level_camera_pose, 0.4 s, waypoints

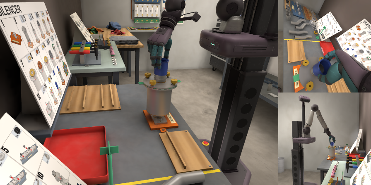R 90 218 736, 0 100 0, -56 0 -83, 45, tips 16 16 124, 24 76 125, 7 76 125, -10 43 56, -22 42 51. Base. Camera 469, 1 42 91, 100 -2 0
R523554434500600500444500417045t500500500i500500500m500500500r500500500l500500500 B500500500

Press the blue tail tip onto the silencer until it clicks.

R523555434500600500444501417029t503545484i498477494m499479493r500499500l500500501
